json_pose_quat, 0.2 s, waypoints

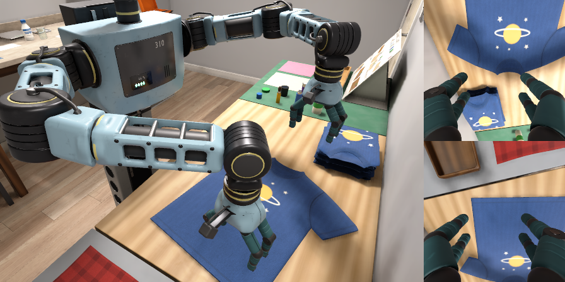R 572 -188 132, 0 0 -100, -100 4 0, 83, tips 19 -49 131, 19 50 131, -19 50 131, -19 -50 131. L 559 163 214, 0 0 -100, -100 4 0, 84, tips 19 49 131, 19 -51 132, -19 -51 132, -19 51 131. Base. Camera 728 -447 584, -52 62 -58, 76 65 0
{"right": {"position": [0.572, -0.188, 0.132], "rotation": [0.001, 0.692, -0.722, -0.001], "gripper": 0.083, "thumb": [0.019, -0.049, 0.131], "index": [0.019, 0.050, 0.131], "middle": [-0.019, 0.050, 0.131], "ring": [-0.019, -0.050, 0.131]}, "left": {"position": [0.559, 0.163, 0.214], "rotation": [0.000, -0.692, 0.722, 0.001], "gripper": 0.084, "thumb": [0.019, 0.049, 0.131], "index": [0.019, -0.051, 0.132], "middle": [-0.019, -0.051, 0.132], "ring": [-0.019, 0.051, 0.131]}, "base": [0.000, 0.000, 0.000]}

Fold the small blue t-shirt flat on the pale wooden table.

{"right": {"position": [0.572, -0.188, 0.110], "gripper": 0.052, "thumb": [0.019, -0.034, 0.131], "index": [0.019, 0.034, 0.131], "middle": [-0.019, 0.034, 0.131], "ring": [-0.019, -0.034, 0.131]}, "left": {"position": [0.563, 0.163, 0.175], "rotation": [0.002, -0.694, 0.720, 0.000], "gripper": 0.052, "thumb": [0.019, 0.034, 0.131], "index": [0.019, -0.034, 0.132], "middle": [-0.019, -0.034, 0.132], "ring": [-0.019, 0.034, 0.131]}}
